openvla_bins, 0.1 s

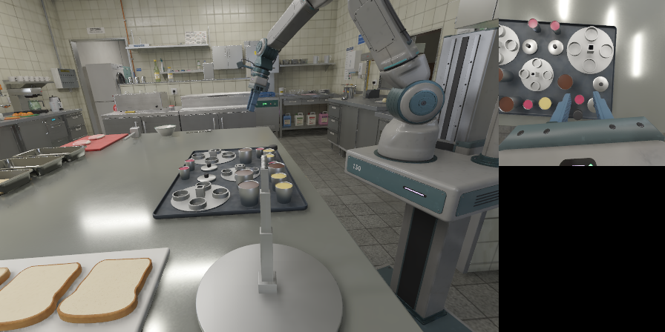R 5 -238 982, -28 91 29, -19 -35 92, 41. Camera 1170, -5 -94 -33

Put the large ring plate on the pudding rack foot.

113 139 133 127 129 137 95
